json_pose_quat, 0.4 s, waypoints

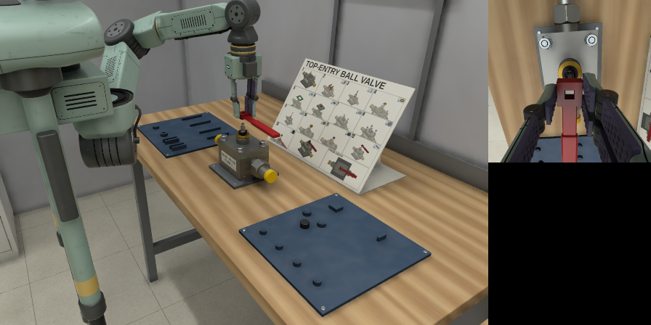R 586 12 185, 0 0 -100, 100 -7 0, 28. Base. Camera 73 -834 534, 46 76 -46, 85 -52 0
{"arm": {"position": [0.586, 0.012, 0.185], "rotation": [0.000, 0.731, 0.683, 0.002], "gripper": 0.028}, "base": [0.000, 0.000, 0.000]}

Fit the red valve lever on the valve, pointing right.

{"arm": {"position": [0.587, 0.017, 0.173], "rotation": [0.001, 0.710, 0.704, 0.002], "gripper": 0.000}}
